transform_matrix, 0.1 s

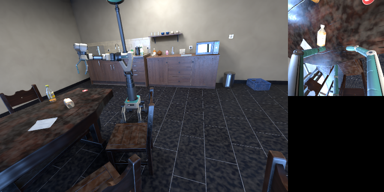R 671 -345 1061, 36 -8 -93, -52 81 -27, 83, tips 0 -48 199, 41 24 199, -41 24 199. Base. Camera 2042 605 1375, -90 -17 -41, -15 98 -9
matrix: -0.775 -0.518 0.361 0.671 -0.581 0.810 -0.084 -0.345 -0.249 -0.275 -0.929 1.061; gripper: 0.083; thumb: 0.000 -0.048 0.199; index: 0.041 0.024 0.199; middle: -0.041 0.024 0.199
base: 0.000 0.000 0.000

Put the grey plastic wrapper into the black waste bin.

matrix: -0.775 -0.518 0.362 0.672 -0.581 0.810 -0.083 -0.345 -0.250 -0.275 -0.928 1.061; index: 0.042 0.024 0.199; middle: -0.042 0.024 0.199
base: 0.062 -0.009 0.040
